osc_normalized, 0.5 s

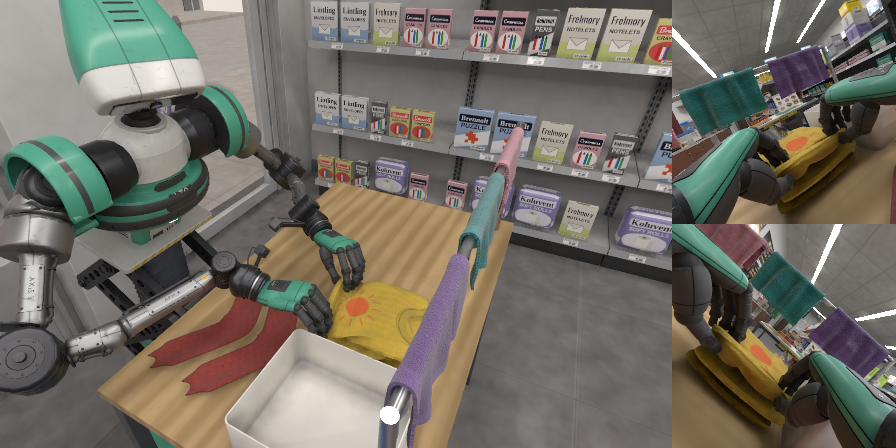R 545 -59 62, 58 5 -81, 79 19 58, 2, tips 16 40 123, 21 59 126, 4 57 125, -13 53 121, -27 54 109. L 532 60 66, 47 -41 -79, -80 18 -57, 9, tips 15 -37 124, 21 -61 126, 4 -60 125, -13 -56 121, -27 -57 109. Base. Camera 844 -531 666, -41 73 -55, 88 48 -2

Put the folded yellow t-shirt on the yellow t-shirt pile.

[-0.021, 0.002, 0.001, 0.000, 0.000, 0.000, 0.72, -0.007, -0.107, 0.027, 0.003, 0.069, 0.013, -0.001, 0.047, 0.009, 0.000, 0.064, 0.000, 0.001, 0.058, 0.000, -0.018, 0.002, 0.000, 0.000, 0.000, 0.000, 0.80, -0.004, 0.087, 0.023, 0.005, -0.043, 0.011, -0.001, -0.036, 0.006, -0.001, -0.046, 0.002, 0.000, -0.048, 0.000, 0.000, 0.000, 0.000]
